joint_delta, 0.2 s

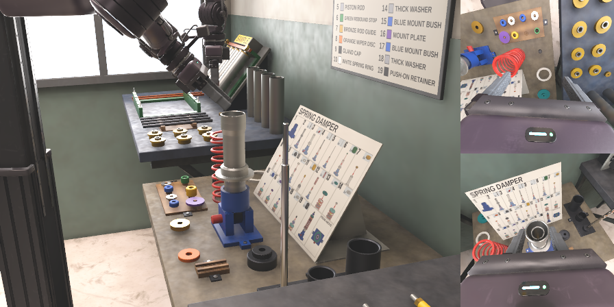R joints 55 37 -103 123 -6 -85 -73, 413 -39 342, 72 0 -70, -1 -100 0, 51. L joints 82 67 -106 115 -70 -12 136, 383 289 321, 0 0 -100, 0 100 0, 110. Torso joints 945. Base. Camera 424 -1138 575, 0 95 -31, 100 -1 -3

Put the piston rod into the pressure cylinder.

R522527462571547449489500 L500500500500500499501500 B500500500
